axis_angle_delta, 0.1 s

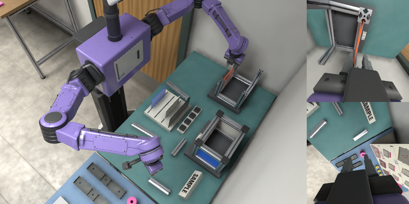R 530 -328 297, 0 0 -100, 95 -32 0, 38. L 496 438 207, 0 23 -97, -100 -2 -1, 30. Base. Camera 712 -550 1239, -33 42 -84, 78 63 1

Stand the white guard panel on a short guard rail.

right position: 0.0 -0.1 0.0
left position: -2.5 -6.7 1.0; rotation: -0.96 0.27 0.01 1.8
base: 0.0 0.0 0.0
